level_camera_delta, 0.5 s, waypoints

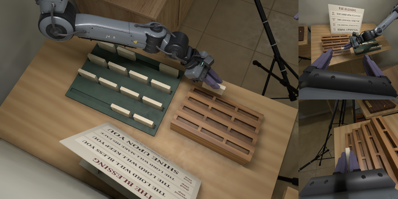R 185 852 370, 68 64 -36, -47 0 -88, 13. L 327 590 487, -62 63 -48, -65 -5 76, 94. Base. Camera 998, -6 94 35, 100 6 0

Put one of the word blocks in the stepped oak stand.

R617517430501501500487 L500500500 B500500500
